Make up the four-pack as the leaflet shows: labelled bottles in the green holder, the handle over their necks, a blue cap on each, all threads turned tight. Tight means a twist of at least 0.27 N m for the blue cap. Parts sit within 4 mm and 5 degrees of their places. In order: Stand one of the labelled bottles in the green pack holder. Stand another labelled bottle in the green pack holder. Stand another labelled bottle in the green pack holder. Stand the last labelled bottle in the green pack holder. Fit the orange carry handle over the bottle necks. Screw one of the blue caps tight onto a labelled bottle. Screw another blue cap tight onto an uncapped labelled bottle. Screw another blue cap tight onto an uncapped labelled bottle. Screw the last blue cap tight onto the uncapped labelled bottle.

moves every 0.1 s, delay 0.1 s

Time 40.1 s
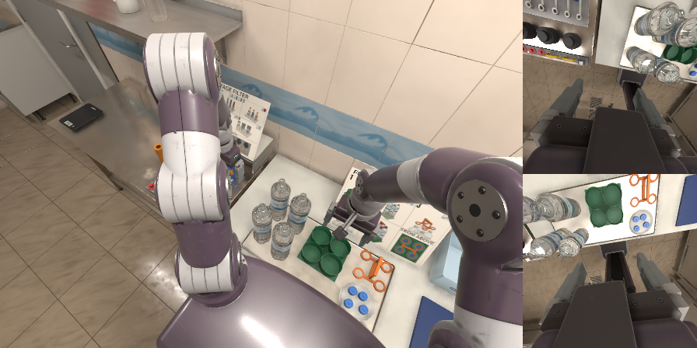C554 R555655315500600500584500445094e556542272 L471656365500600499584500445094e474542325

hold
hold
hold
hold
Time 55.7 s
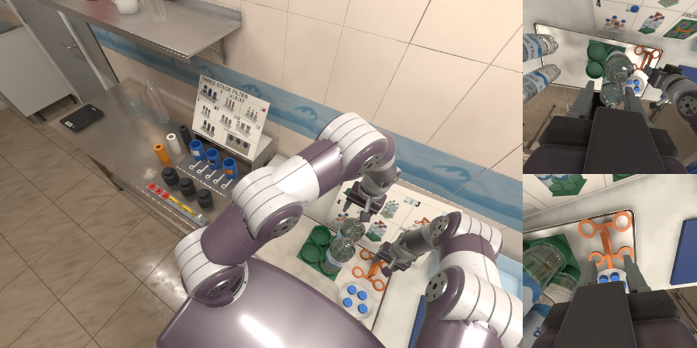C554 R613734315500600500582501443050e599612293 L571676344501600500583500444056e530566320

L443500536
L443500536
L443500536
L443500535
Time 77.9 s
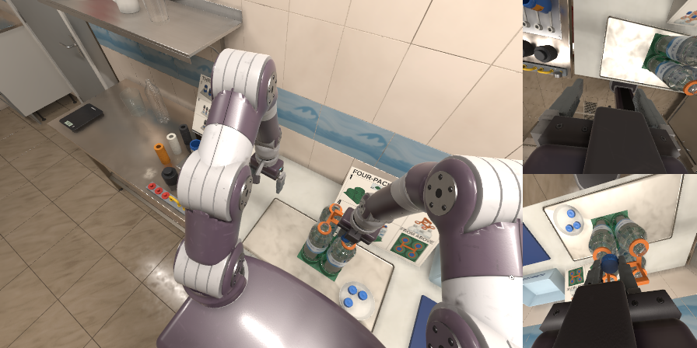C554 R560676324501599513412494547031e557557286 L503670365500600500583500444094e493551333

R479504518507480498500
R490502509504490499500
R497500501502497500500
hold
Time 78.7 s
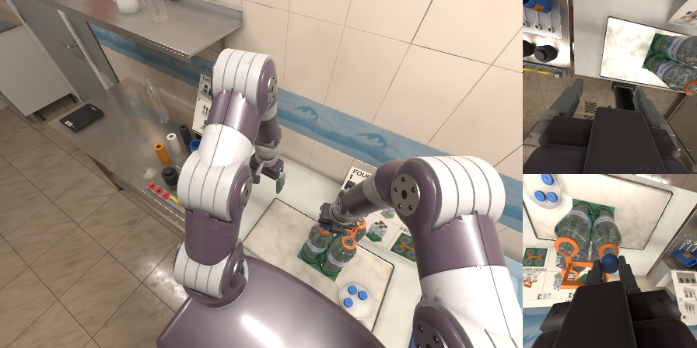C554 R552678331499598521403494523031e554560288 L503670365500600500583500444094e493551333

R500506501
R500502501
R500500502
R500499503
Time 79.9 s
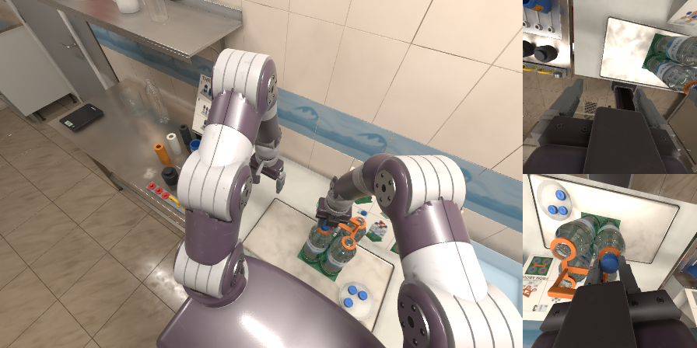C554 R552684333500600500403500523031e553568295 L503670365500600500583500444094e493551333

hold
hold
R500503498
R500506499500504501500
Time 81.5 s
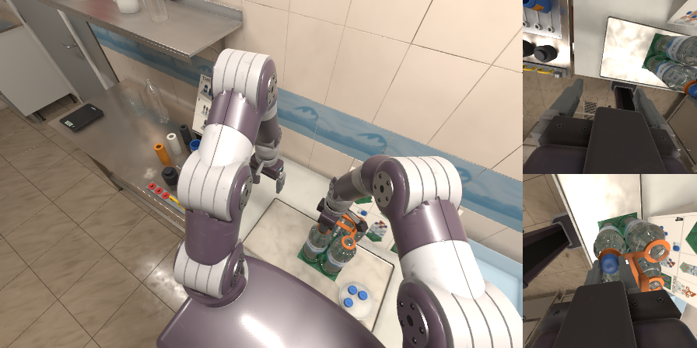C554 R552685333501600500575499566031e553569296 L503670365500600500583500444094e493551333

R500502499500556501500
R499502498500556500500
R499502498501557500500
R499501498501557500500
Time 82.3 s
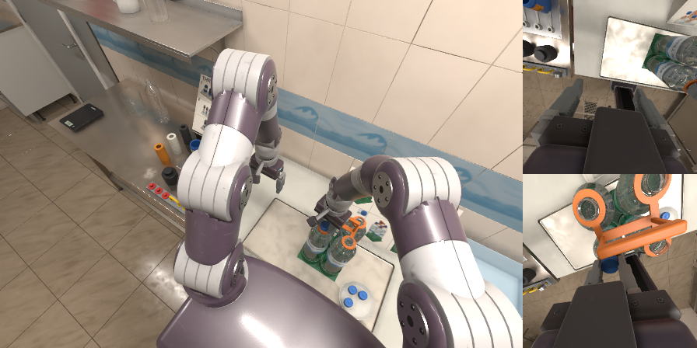C554 R552686333500600500562500422031e553569296 L503670365500600500583500444094e493551333

R500501499500556500500
R500501499500557500500
R500500499501557500500
R501500499501556500500
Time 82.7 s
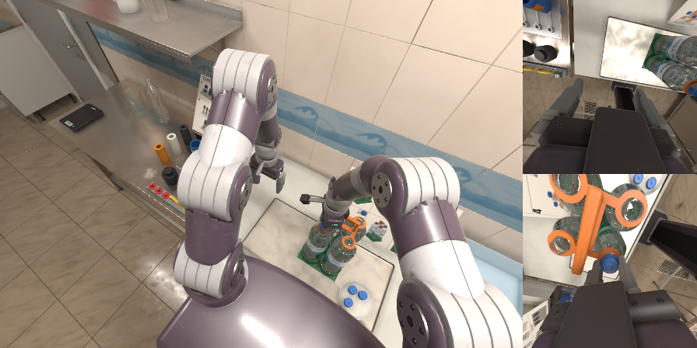C554 R552686333500600500470500405031e553570296 L503670365500600500583500444094e493551333

R501499499501556500500
R500499499500554500500
R500499499500541500500
R500498499501527500510
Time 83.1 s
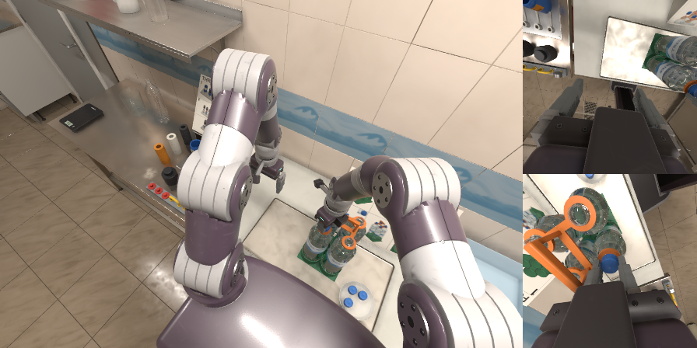C554 R552686333500600500410500457031e553570296 L503670365500600500583500444094e493551333

R500498498501514500507
R500499498500500500500
R500500497500476500500
R500500497500455500500
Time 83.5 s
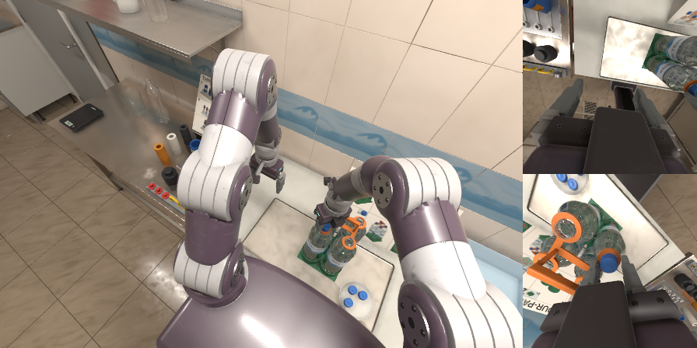C554 R552685333500600500404500471041e553569295 L503670365500600500583500444094e493551333

R501499497500446500500
R501499498500445500500
R500499498499445500500
R500499498499445500500
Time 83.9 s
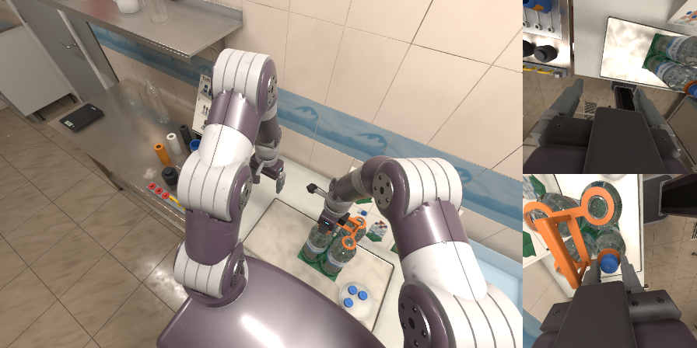C554 R552686333500600500460500408038e553569295 L503670365500600500583500444094e493551333

R500499499500445500500
R500500499500445500500
R501500498500445500500
R501499498500445500500
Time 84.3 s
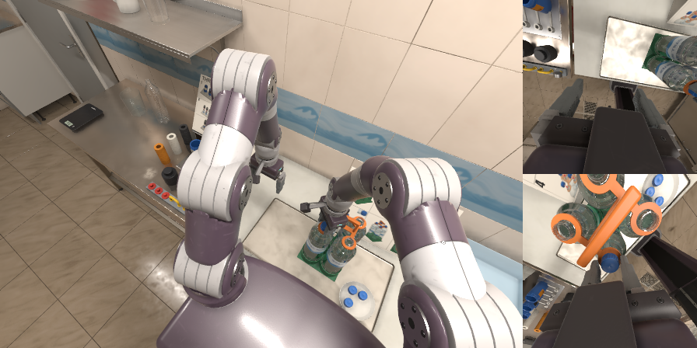C554 R552686333500600500533500406038e553569295 L503670365500600500583500444094e493551333

R500499499500445500500
R500499499500445500500
R500499498500445500500
R500499498499445500500
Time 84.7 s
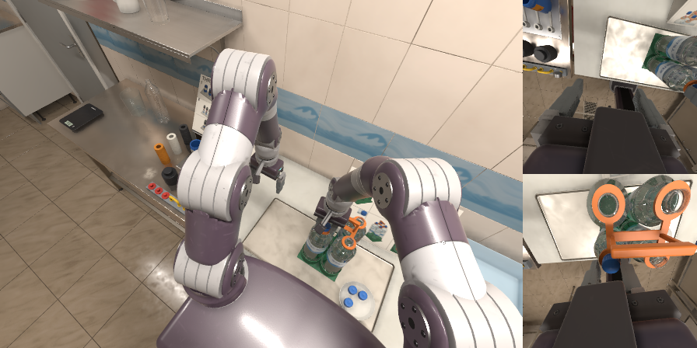C554 R552686333500600501596500473038e553569295 L503670365500600500583500444094e493551333

R501499498499445500500
R501499499500446500500
R500500499500446500500e500498504 Le500501500
R500500498500445500500
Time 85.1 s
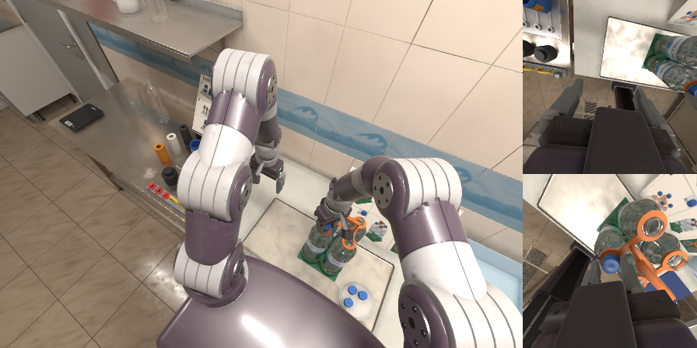C554 R552686333500600500584500554038e553569296 L503670365500600500583500444094e493551333

R500499498500445500500
R500499498500447500500
R501499499500459500500
R501499499500474500462
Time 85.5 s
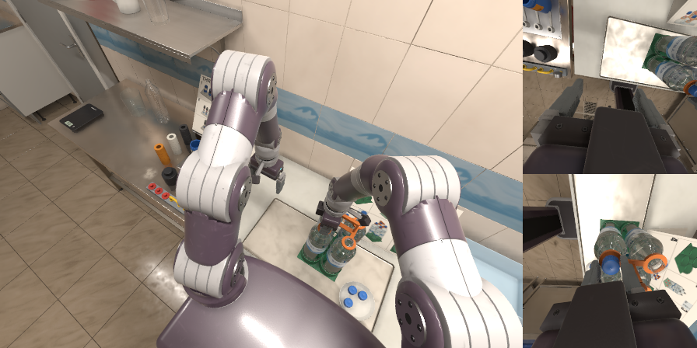C554 R552686333500600500518500598038e553569296 L503670365500600500583500444094e493552333

R501499499501487500500
R500499498501496500500
hold
R500500499500504500500
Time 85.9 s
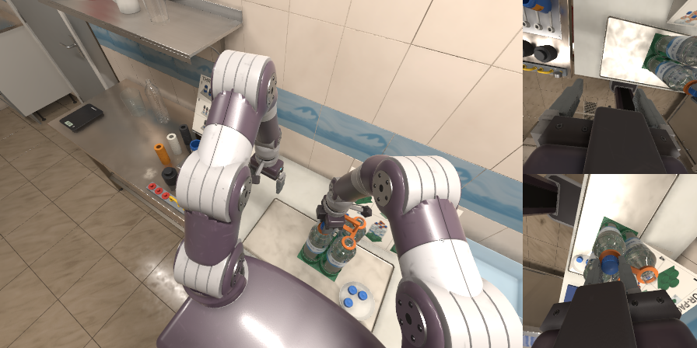C554 R552686333500600500501500600031e553569296 L503670365500600500583500444094e493552333

R501500499500525500500
R501501499501547500500
R500502498501555500500
R500502498500556500500
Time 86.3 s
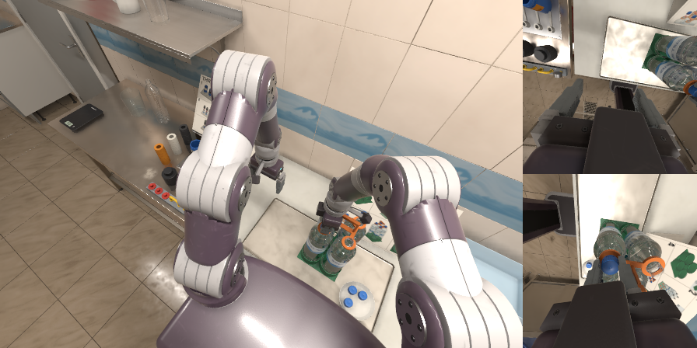C554 R552686333500600500538500593031e554569296 L503670365500600500583500444094e493552333

R501502499500557500500
R501502498500558500500
R500501498500557500500
R500502498500557500500
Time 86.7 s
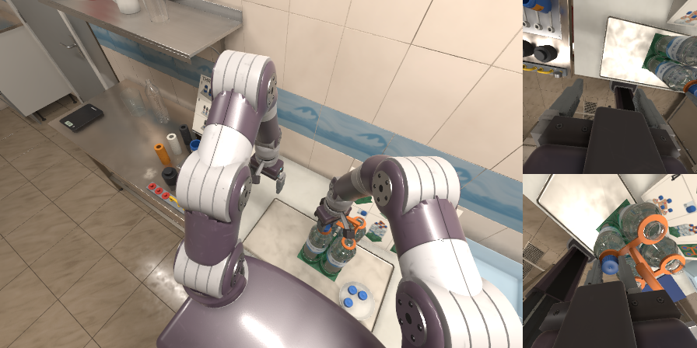C554 R552686333500600500595500530031e554570296 L503670365500600500583500444094e493552333

R500502498500557500500
R500503497500557500500
R500505498500558500500
R500506498500557500500
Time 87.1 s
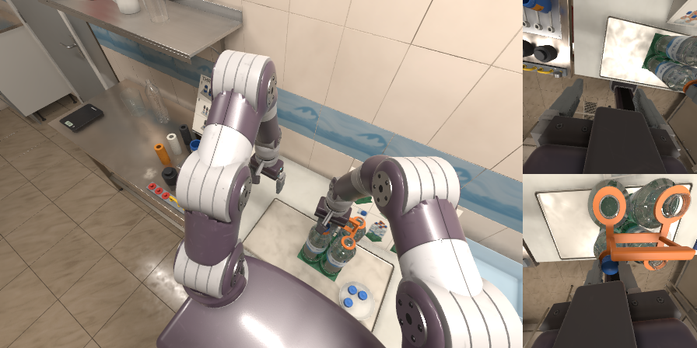C554 R552686334500600500578500437031e554570297 L503670365500600500583500444094e493552333

R500508497500557500500
R499509497500557500500
R499510497500557500500
R500511497500558500500
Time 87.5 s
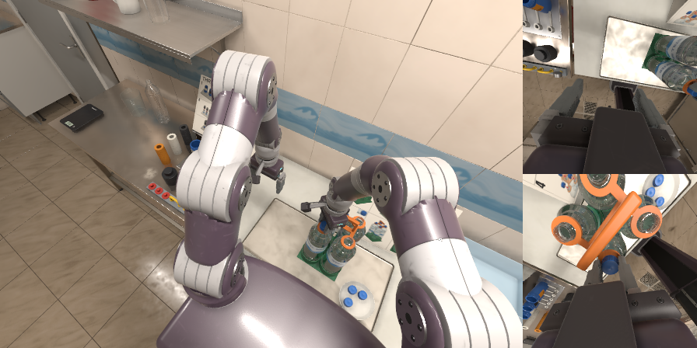C554 R552686334500600500512500401031e554570297 L504670365500600500583500444094e493552334

R500511498500558501500
R500511498500555501500
R500511498500545500500
R500511498500533500500
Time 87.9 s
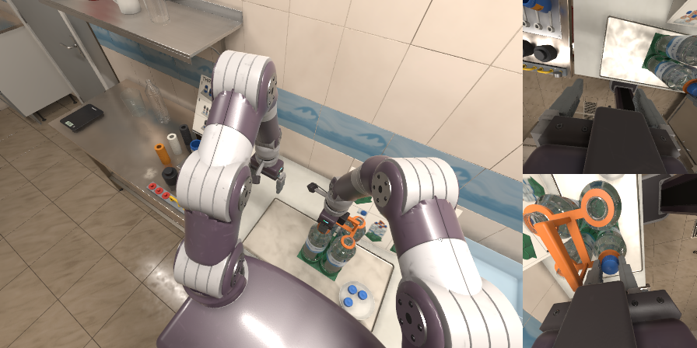C554 R552687334500600500432500426031e554570298 L504670365500600500583500444094e493552334

R500511498500519500500
hold
hold
hold
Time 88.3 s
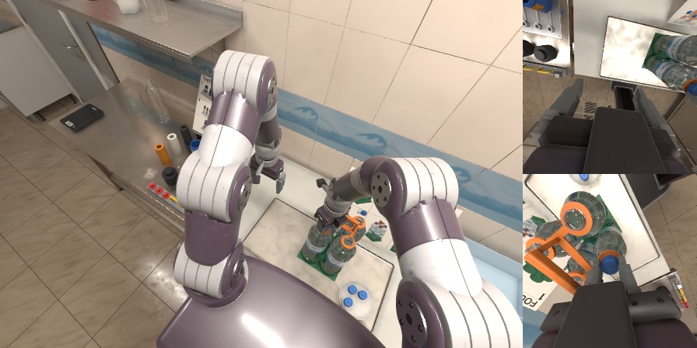C554 R552686334500600500414500450031e554570297 L504670365500600500583500444094e493552334

R500505499
R500501498500501500510
R501500499500501500507
R500499499
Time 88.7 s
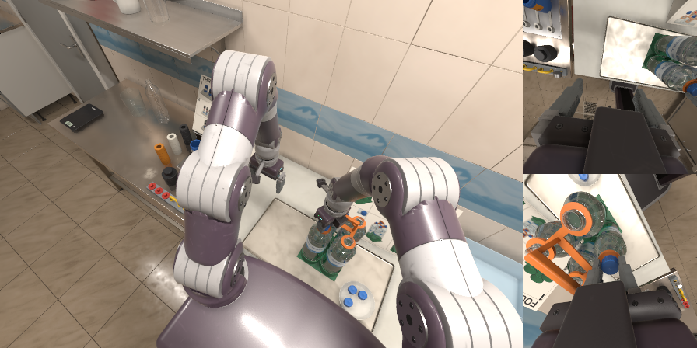C554 R552686333500600500413500450041e553570296 L503670365500600500583500444094e493552333

hold
R500497496
R499489494
R500480491
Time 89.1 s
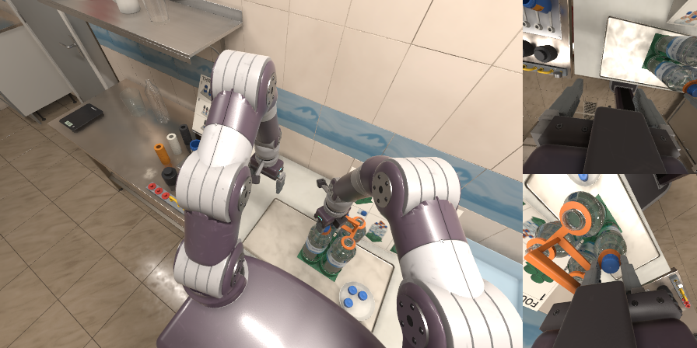C554 R552685332500600500413500451038e553568295 L503670365500600500583500444094e493552332

R513479481500504500500
R529484469500508500504
R542491461500506500500
R549497457499501500500
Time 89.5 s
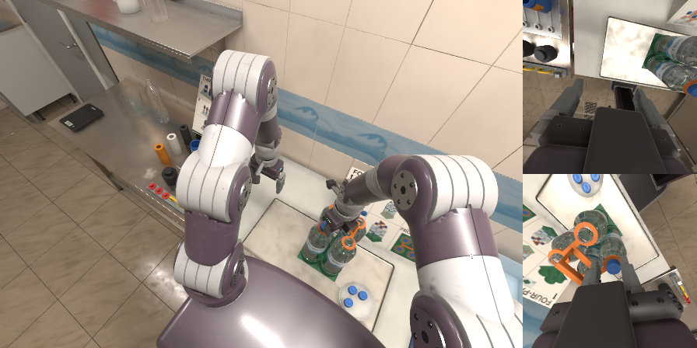C554 R558678325500600501410501456040e557561289 L504670365500600500583500444094e493552332

R548503455499493500500
R542508452499486500500
R530517447499482499500
R518527445500479499500
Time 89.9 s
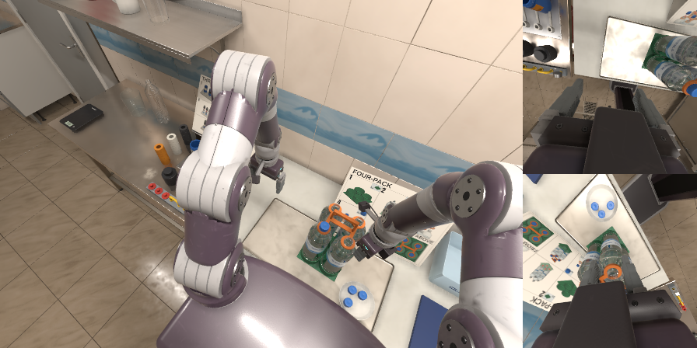C554 R579680303499600501416500445042e574558280 L503670365500600500583500444094e492552333

R509539452500476499500
R503550463500473499500
R499558480500469500500
R498562494500466500500
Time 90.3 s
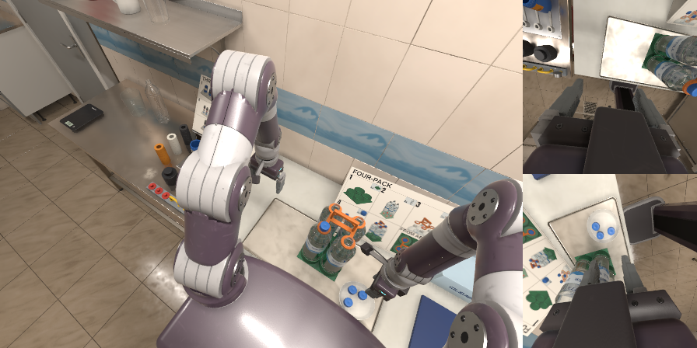C554 R583699285500600500443500418042e584576285 L503670365500600500583500444094e493552333

R497564498500464500500
R497564499501463499500
R497562500501463499500
R497558500501465499500
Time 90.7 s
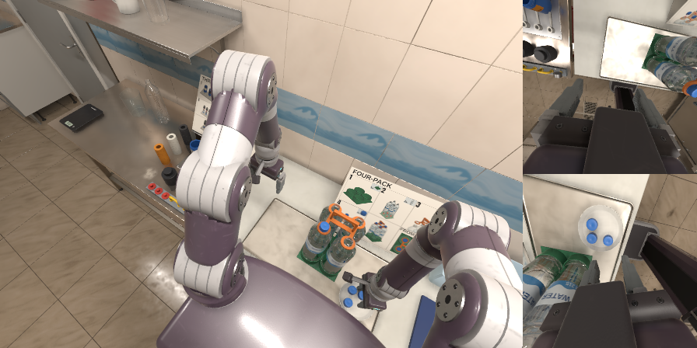C554 R582725285499600500488500401042e586598290 L503670365500600500583500444094e492552332

R497547500501471500500
R498533500501479500500
R499518499501489499500
hold
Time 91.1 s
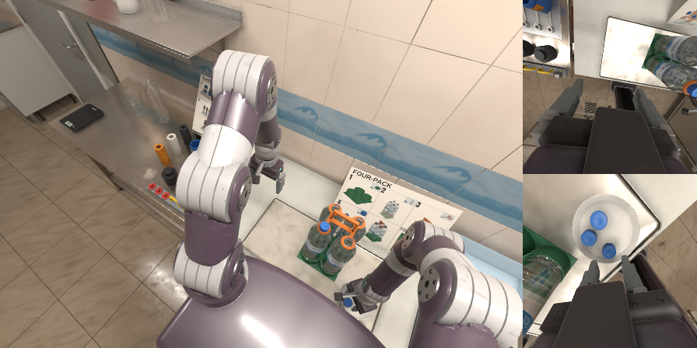C554 R581747285500600500532500405042e585620291 L503670365500600500583500444094e492552333

hold
hold
R501511500
R502522501
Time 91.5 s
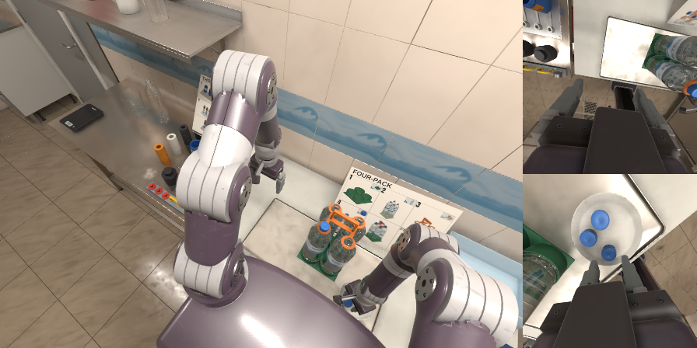C554 R581747285500600500533500406042e585621291 L503670365500600500583500444094e492552333

R501523500
R500518500500499500460
R500509499500499500460
R500501499501500500466
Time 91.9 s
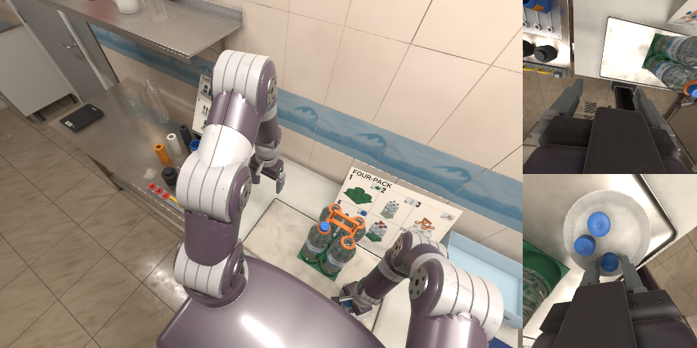C554 R582757286500600500534500406031e584630289 L503670365500600500583500444094e492552333

hold
R500499499
R500490499
R500477499500499500500
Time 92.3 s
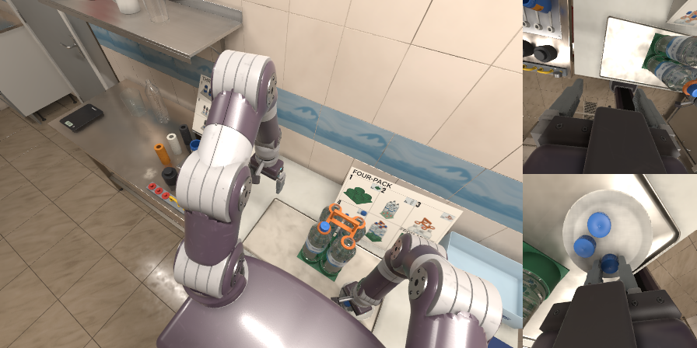C554 R582756286500600500534500406031e585628290 L503670365500600500583500444094e492552333

R500463498499492500500
R500453498499483500500
R500448498500473500500
R501446498500465500500
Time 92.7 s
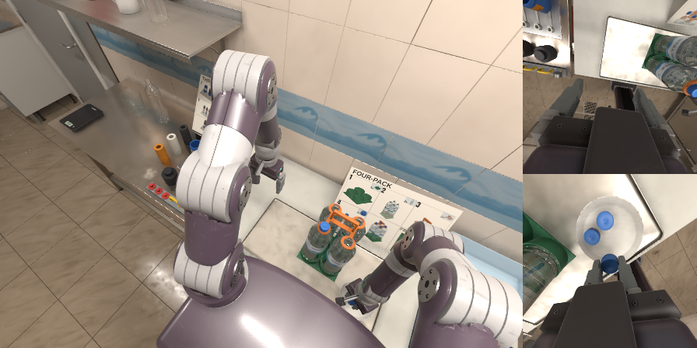C554 R582742286500600501546500411031e585615291 L503670365500600500583500444094e492552333

R502446497499462500500
R502446497499462500500
R501445497499462500500
R501445498499461500500
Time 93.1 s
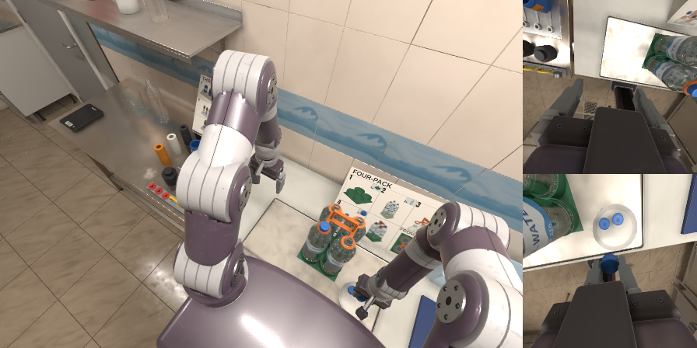C554 R583715285500600501589500455031e585585287 L503670365500600500583500444094e492552333

R503446502499461500500
R505448508499461500500e494450488 Le500500499
R508454519499459500500e494458494 Le500501498
R511462531499458500500e491471491
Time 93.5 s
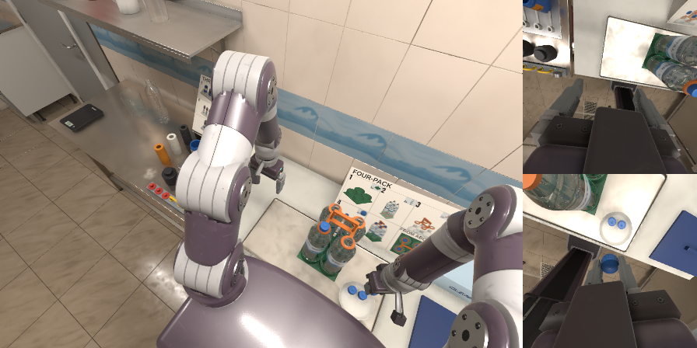C554 R585692288500600501599500514031e582563281 L503671365500600500583500444094e493553333

R514472541499458500500e492484496
R515480547500458500500e497495500 Le502498503
R516486549500458500500e500503512 Le501498503
R515489551500458500500
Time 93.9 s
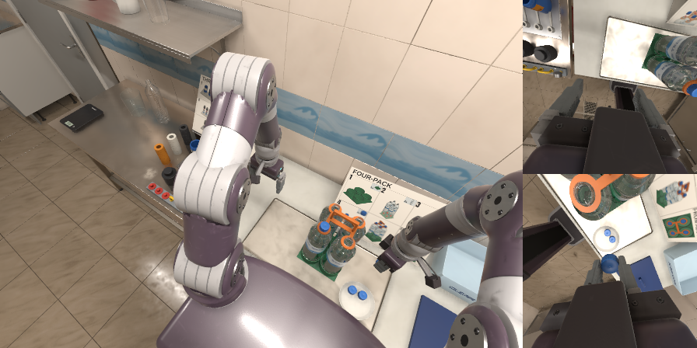C554 R591681307500600500570500571031e579560282 L503671365500600500583500444094e493552333

R513490551501458500500
R508490550502457500500
R491493547504454499500
R474495544506451498500
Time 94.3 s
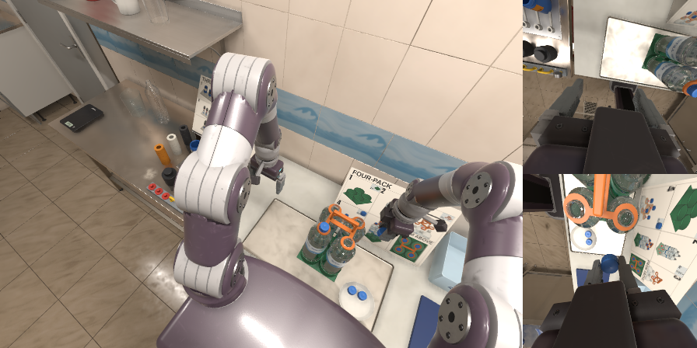C554 R595677330500600500511500599031e578566290 L503671365500600500583500444094e492552332

R463497538507449497500
R457498533508449496500
R455501525508449495500
R456503516507451494500
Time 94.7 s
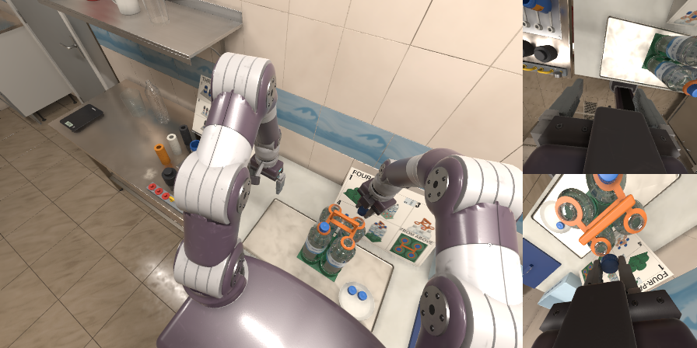C554 R581676345501600509445493583031e570567294 L503671365500600500583500444094e492552332

R465503505507461494500
R476503497506473496500
R488502495504486498500
hold
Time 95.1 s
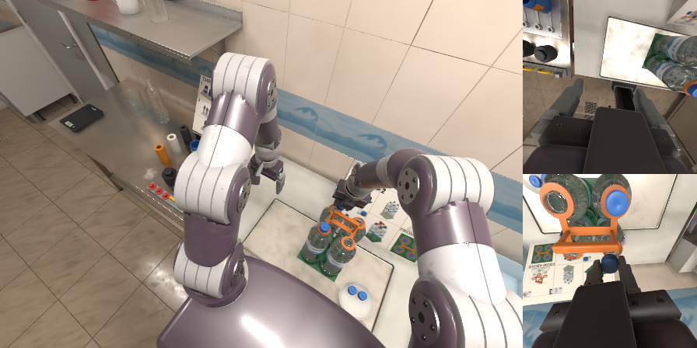C554 R566678349502598519407495537031e561567294 L503671365500600500583500444094e493552332

hold
R501499499500500500500
R500500499
R500507500
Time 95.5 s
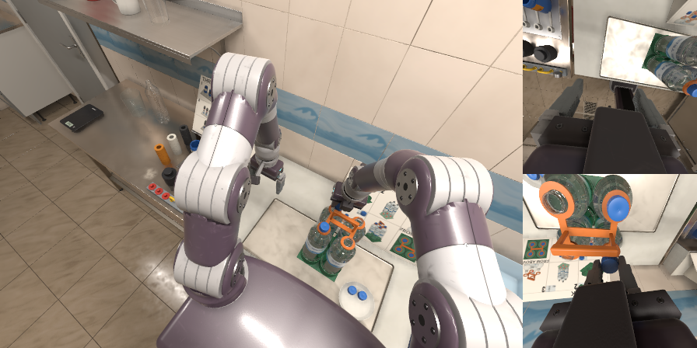C554 R565678349502598521406495533031e560567294 L503671365500600500583500444094e492553332

R500514502
R500512502
R500506501
R501502501
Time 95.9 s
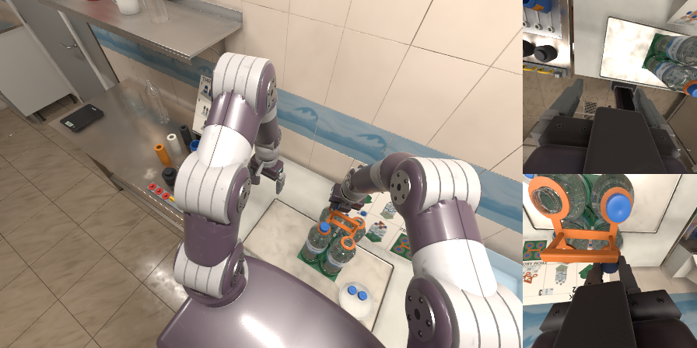C554 R565683350502598520406495534031e561571296 L503671365500600500583500444094e493552332

R501500502
R501499503
R500500503
R500501502497500501500
